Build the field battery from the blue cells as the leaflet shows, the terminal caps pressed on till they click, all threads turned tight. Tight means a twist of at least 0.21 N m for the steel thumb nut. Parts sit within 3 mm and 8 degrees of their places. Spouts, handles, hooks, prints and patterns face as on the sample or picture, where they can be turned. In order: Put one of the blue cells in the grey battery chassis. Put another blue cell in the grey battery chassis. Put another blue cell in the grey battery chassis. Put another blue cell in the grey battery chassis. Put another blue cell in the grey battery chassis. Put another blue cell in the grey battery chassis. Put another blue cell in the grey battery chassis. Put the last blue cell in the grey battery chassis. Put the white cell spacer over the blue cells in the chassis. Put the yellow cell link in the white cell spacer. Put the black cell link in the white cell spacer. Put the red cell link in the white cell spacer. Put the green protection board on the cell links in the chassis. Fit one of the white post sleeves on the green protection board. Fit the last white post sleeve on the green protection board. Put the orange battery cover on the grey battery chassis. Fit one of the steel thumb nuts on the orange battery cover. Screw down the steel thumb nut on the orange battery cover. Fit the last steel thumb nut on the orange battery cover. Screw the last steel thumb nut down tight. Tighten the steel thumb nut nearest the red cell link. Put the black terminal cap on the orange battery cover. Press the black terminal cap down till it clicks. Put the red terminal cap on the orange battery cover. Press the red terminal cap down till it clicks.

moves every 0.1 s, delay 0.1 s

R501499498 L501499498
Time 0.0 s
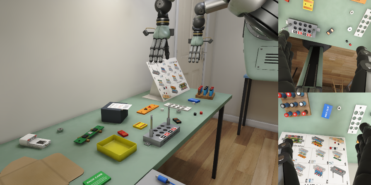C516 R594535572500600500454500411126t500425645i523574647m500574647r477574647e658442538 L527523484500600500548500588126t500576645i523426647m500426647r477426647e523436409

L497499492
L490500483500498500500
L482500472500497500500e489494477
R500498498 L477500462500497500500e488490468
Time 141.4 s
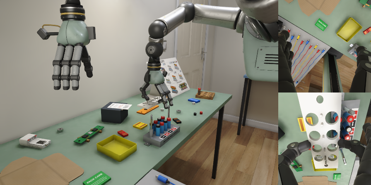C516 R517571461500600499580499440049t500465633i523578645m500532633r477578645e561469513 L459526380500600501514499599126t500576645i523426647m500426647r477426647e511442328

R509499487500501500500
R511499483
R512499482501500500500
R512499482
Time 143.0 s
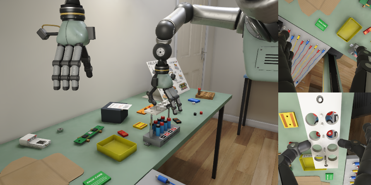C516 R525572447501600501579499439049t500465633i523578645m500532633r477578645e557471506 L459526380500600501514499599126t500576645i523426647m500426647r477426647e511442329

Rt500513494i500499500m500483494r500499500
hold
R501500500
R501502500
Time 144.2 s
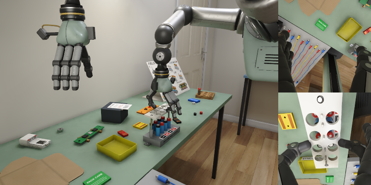C516 R524577448501600501579499439050t500466632i523577645m500533634r477577645e556474505 L459526380500600501514499599126t500576645i523426647m500426647r477426647e511442329

R502505501
R502505501
R502504500
R501504500
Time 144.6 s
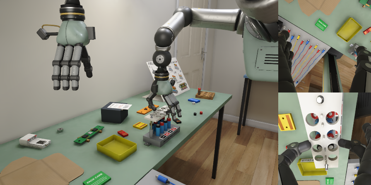C516 R524579448501600500579499439050t500465632i523577645m500532634r477577645e556476505 L459526380500600501514499599126t500576645i523426647m500426647r477426647e511442329

R501505500
R502505501
R502504501
R502505500
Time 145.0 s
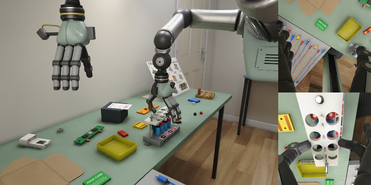C516 R524581447501600501579499439050t500465632i523577645m500532634r477577645e555477505 L459526380500600501514499599126t500576645i523426647m500426647r477426647e511442328

R502505500
R502505500
R501505501
R501505501
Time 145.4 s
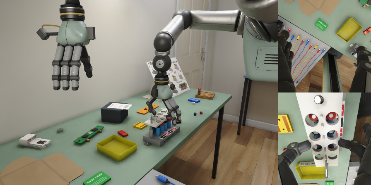C516 R525584447501600500579499439050t500465632i523577645m500532634r477577645e555479505 L459526380500600501514499599126t500576645i523426647m500426647r477426647e511442328

R502505500500500501500
R502504500
R501504500
R501505500
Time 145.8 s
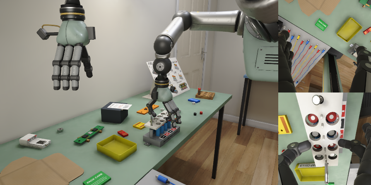C516 R525586447501600500579500439050t500465632i523577645m500532634r477577645e555480504 L459526380500600501514499599126t500576645i523426647m500426647r477426647e511442328

R502505500e499500499
R502504500
R501504500
R501505500
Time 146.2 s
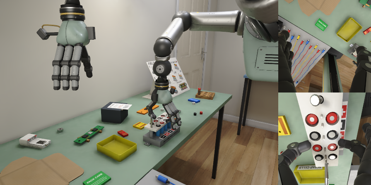C516 R525589447501600500579500439050t500465632i523577645m500532634r477577645e555481504 L459526380500600501514499599126t500576645i523426647m500426647r477426647e511442328

R502504501
R501499500
hold
hold
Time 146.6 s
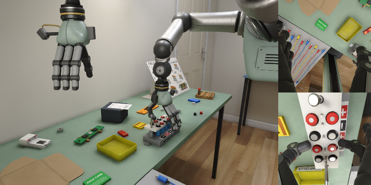C516 R525590447501600500579500439050t500465632i523577645m500532633r477577645e554482504 L459526380500600501514499599126t500576645i523426647m500426647r477426647e511442328

R502499501
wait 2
Rt500512496m500483494
Rt500506498m500492498
Rt500499500m500500501
Rt500499501m500501501
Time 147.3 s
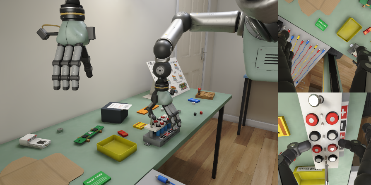C516 R525590447501600500579500439050t500465632i523577645m500532633r477577645e554482504 L459526380500600501514499599126t500576645i523426647m500426647r477426647e511442328

Rm500501502
Rt500499502m500502503
Rt500498504i500503499m500503504r500503499
Rt500492508i500506497m500507508r500506497
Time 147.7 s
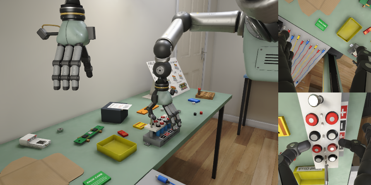C516 R525590447501600500579500439052t500464633i523577645m500534635r477577645e555482504 L459526380500600501514499599126t500576645i523426647m500426647r477426647e511442328

Rt500493508i500513493m500508509r500513493
Rt500496505i500514492m500505506r500514492
Ri500517489m500501501r500517489
Ri500513491r500513491
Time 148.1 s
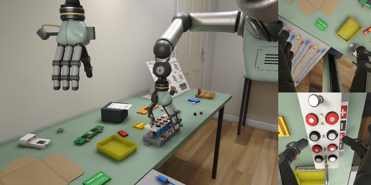C516 R525590447501600500579500439068t500457641i523588639m500542644r477588639e554482504 L459526380500600501514499599126t500576645i523426647m500426647r477426647e511442329

Ri500509493r500509493
R501495500i500505496r500505496
R501489500t500500499
R501481501i500502499r500502499
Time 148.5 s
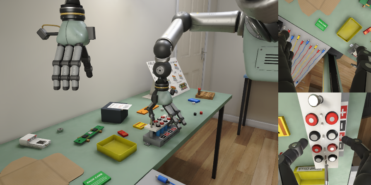C516 R525589447501600500579500439066t500457642i523601631m500541643r477601631e555481504 L459526380500600501514499599126t500576645i523426647m500426647r477426647e511442329

R502475501
R502474500
R502477500
R501485500499500500500
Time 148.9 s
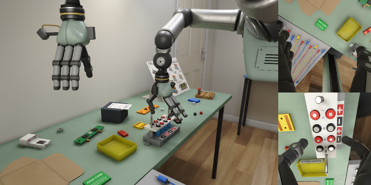C516 R525580447500600500579500439066t500457641i523603629m500541643r477603629e556476505 L459526380500600501514499599126t500576645i523426647m500426647r477426647e511442329

R501494501
hold
hold
hold
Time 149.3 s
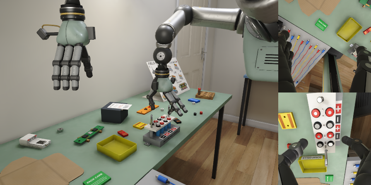C516 R525576447500600500579499439066t500457641i523603629m500541643r477603629e557474506 L459526380500600501514499599126t500576645i523426647m500426647r477426647e511442329

B501504494
B502513479
B505524461
B506530452
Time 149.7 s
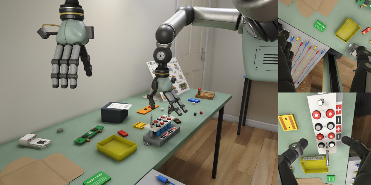C516 R525576449500600499576499436066t500457641i523603629m500541643r477603629e558474506 L456525385500600501518500598126t500576645i523426647m500426647r477426647e508442330

B506529455
B504520468
B502508486
R505498502500500501500
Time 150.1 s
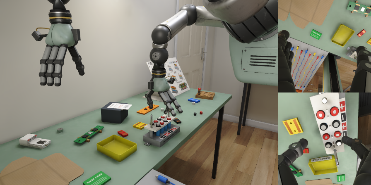C516 R521576451501600500568499427066t500457641i523603629m500541643r477603629e563474504 L445527395501600501529499596126t500576645i523426647m500426647r477426647e491442336

hold
hold
hold
hold
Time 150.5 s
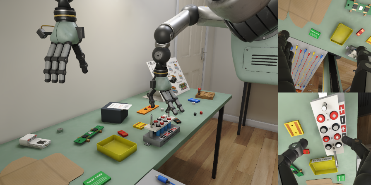C516 R523576452500600500568500427066t500457641i523603629m500541643r477603629e564473505 L448525396500600500529500596126t500576645i523426647m500426647r477426647e491442337

hold
hold
hold
hold
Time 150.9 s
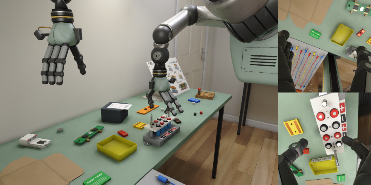C516 R523576451500600500569500427066t500457641i523603629m500541643r477603629e563474504 L447526396500600501529499596126t500576645i523426647m500426647r477426647e491442336

hold
Li500495498r500495498
Li500485492r500485492
Li500483491r500483491
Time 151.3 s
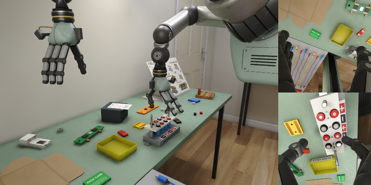C516 R523576452500600500569500427066t500457641i523603629m500541643r477603629e563474504 L447526396500600501529499596126t500576645i523425646m500426647r477425646e491442336

Li500477486r500477486
hold
Li500489491r500489491
hold
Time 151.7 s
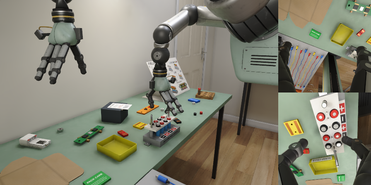C516 R523576452500600500569500427066t500457641i523603629m500541643r477603629e563474504 L447526396500600501529499596126t500576645i523400632m500426647r477400632e491442336

Li500496497r500496497
R502497501 L503500501500498500500t500498500i500496497m500502500r500496497
R506490507 L507505507500493501500t500494500m500506500
R511484515 L513512514500486502500t500491500m500509500
R519483528 L518518520500478503500t500490500m500510500
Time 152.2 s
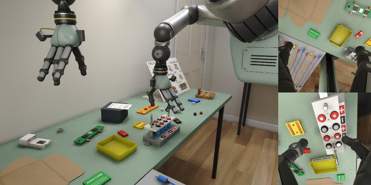C516 R524573454500600500569500427066t500457641i523603629m500541643r477603629e565472506 L448528398499600501522500598124t500572645i523398630m500430647r477398630e490442336

R526486539 L522523525500473504500t500490500m500510500
R528491544 L524524528500471504500t500491500m500511500
R529494544 L524525528500469504500t500493500m500511500
R529495544e540493528 L523526527499469503500t500494500m500511500e491506530
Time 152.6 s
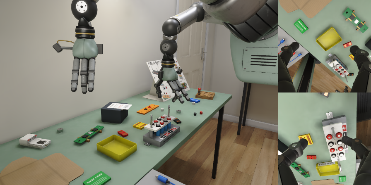C516 R535568470500600500569500427066t500457641i523603629m500541643r477603629e578468519 L457538409494600499481500598101t500561646i523399630m500443647r477399631e487446341

R529496544 L523525527499469503500t500494500m500511500e492505536
R529496544 L523524527499470503500t500493499m500511500
R530496544 L524525527498470503500t500492499m500510500
R529495544 L523525528498469503500t500492499m500505500
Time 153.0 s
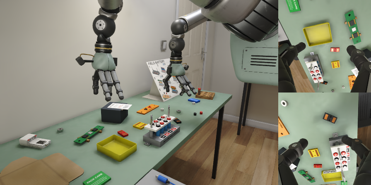C516 R547567489500600499569500427066t500457641i523603629m500541643r477603629e598466531 L467550420491599493439500579081t500554645i523399630m500456647r477399631e483449355

R529496545 L522525528498469503500t500492500m500504500
R529496544e546499511 L522525527497470502500t500491500
R529495543 L523525526497470502500t500499500i500499499m500506499r500499499
R528495542 L522525527497470502500t500489500i500501501m500522496r500501501
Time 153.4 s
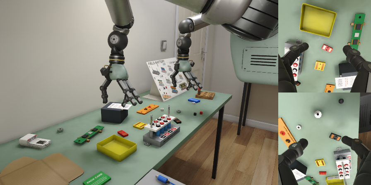C516 R558565507500600499569500427066t500457641i523603629m500541643r477603629e620466537 L476560431492599486412500548069t500547645i523399630m500460647r477399631e482456375

R527496539 L521526526497469501500t500501500i500498498m500499500r500498498
R522497532 L522526526497469500500t500497500i500498498r500498498e510520542
R515497522 L522526526497470500500t500498500m500490502e513516540
R508498510 L521525526497470500500t500498500i500497498m500495501r500497498e513523537
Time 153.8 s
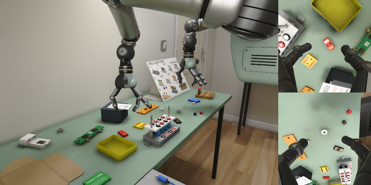C516 R570564525499600499569500427066t500457641i523603629m500541643r477603629e638469539 L487573445501598478400500497062t500543645i523399631m500464647r477399631e484466394

R502499502 L520525526498470500500m500498500
L520525525498470499500i500498498r500498498
R499498498 L520525525497470499500
L521525525497470499500
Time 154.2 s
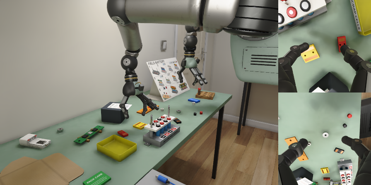C516 R571564527500600500569500427066t500457641i523603629m500541643r477603629e640469539 L496585457513596476412500453063t500542645i523397629m500461647r477397629e489478407

L520523523498473499500e515522520
L516518518499478498500e512516514
L511512512500484499500e507514507
L506506505501492499500
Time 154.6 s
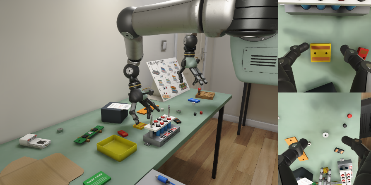C516 R572564527499600500569500427066t500457641i523603629m500541643r477603629e640469539 L504594467523595479436499424063t500542645i523397629m500461647r477397629e495488416

hold
L500499499500500500500
hold
hold
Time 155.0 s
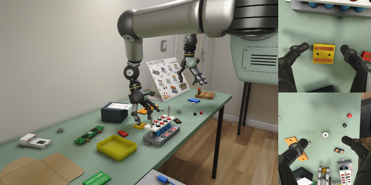C516 R571564527500600500569500427066t500457641i523603629m500541643r477603629e640469539 L505595468525595480439500421063t500542645i523397629m500461647r477397629e496490417

hold
hold
R499499497 L499499497
R499499497
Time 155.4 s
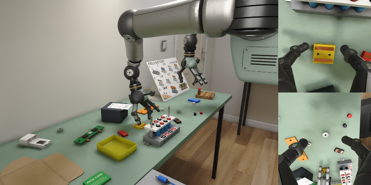C516 R571564527500600500569500427066t500457641i523603629m500541643r477603629e640469539 L505595468525595480439500421063t500542645i523397629m500461647r477397629e496490417

hold
R500498498
hold
hold
L498505500501500500500
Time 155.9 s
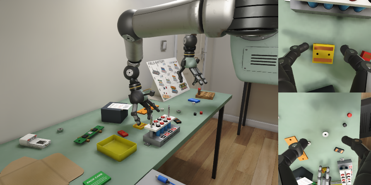C516 R571564527500600500569500427066t500457641i523603629m500541643r477603629e640469539 L505595468525595480439500421063t500542645i523397629m500461647r477397629e496490416

L496512502501501500500
L497514501
L499513500
L500510499
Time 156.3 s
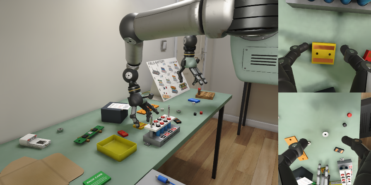C516 R571564527500600500569500427066t500457641i523603629m500541643r477603629e640469539 L504599469525595481438500421063t500542645i523397629m500461647r477397629e497493418

L501507498
hold
L500501498
hold
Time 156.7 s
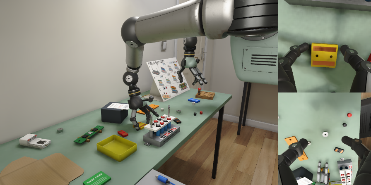C516 R571563527500600500569500427066t500457641i523603629m500541643r477603629e640469539 L504603469524595481438500421063t500542645i523397629m500461646r477397629e498495419

hold
Lt500497500m500503500
Lt500495500m500505500
hold
Lt500495500m500505500
Lt500495500m500505500
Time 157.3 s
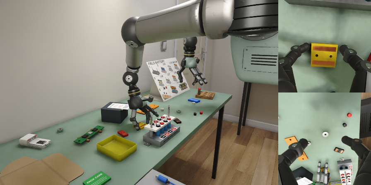C516 R571564527500600500569500427066t500457641i523603629m500541643r477603629e639469539 L503603469524595481438500421058t500539645i523397629m500463646r477397629e498496419

R500499499 Lt500495500m500505500
Lm500505500
Lt500495499m500505500
Lt500495499m500505500
Lt500499500m500501500
Lt500495499i500503502m500509499r500503502
Lt500490498i500506505m500516496r500506505
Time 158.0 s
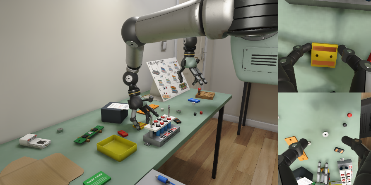C516 R571564527500600500569500427066t500457641i523603629m500541643r477603629e639469539 L503603469524595481438500421051t500536645i523397629m500467646r477397629e498496419

Lt500487497i500506505m500520495r500506505
Li500506505r500506505
L501496498t500486497i500506505m500519495r500506505
L501488498i500507505r500507505
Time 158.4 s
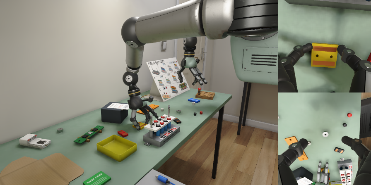C516 R571564527500600500569500427066t500457641i523603629m500541643r477603629e639469539 L503603469524595481438500421048t500535644i523404634m500469646r477404634e498496419

L505478494i500507504r500507504
L511470488i500507504r500507504
L517465482i500507504r500507504
L523464476i500507504r500507504e483470478
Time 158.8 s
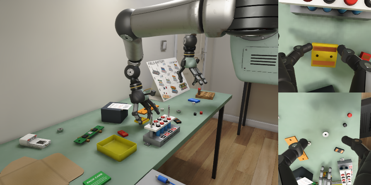C516 R571564527500600500569500427066t500457641i523603629m500541643r477603629e640469539 L507592466524595481438500421048t500535644i523412640m500469646r477412640e494490415

L527465472500499500500i500507504r500507504e485468476
L529468471i500507504r500507504e488476477
L530474470
L531482468
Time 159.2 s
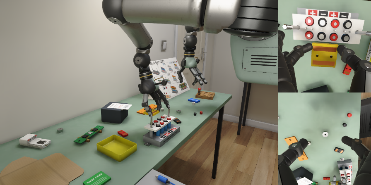C516 R571564527500600500569500427066t500457641i523603629m500541643r477603629e640469539 L519578454524595482439500421048t500535644i523420644m500469646r477420644e487478403

L526496473
L515511484
L506515493
L503509496
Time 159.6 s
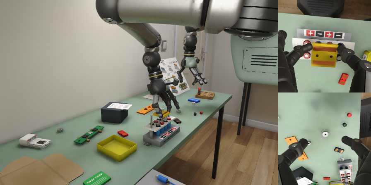C516 R571563527500600500569500427066t500457641i523603629m500541643r477603629e640469539 L527578446524595482439501421048t500535644i523422645m500469646r477417643e483478397

Lr500504502
L502502496499501500500
hold
L501502496
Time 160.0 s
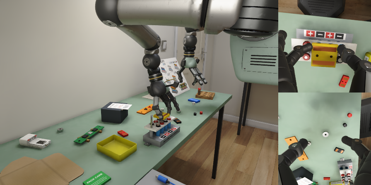C516 R571564527500600500569500427066t500457641i523603629m500541643r477603629e640469539 L527579446525595482440501420048t500535644i523422645m500469646r477415642e483479396

L500504497
L499506498
L499507498
L500506498
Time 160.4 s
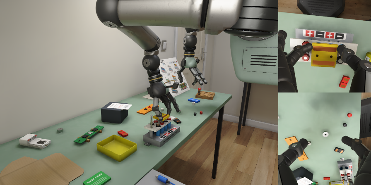C516 R571564527500600500569500427066t500457641i523603629m500541643r477603629e640469539 L527581446525595482440501420048t500535644i523422645m500469646r477415642e483480397

L500506498
L500506498
L500506498
L501506497
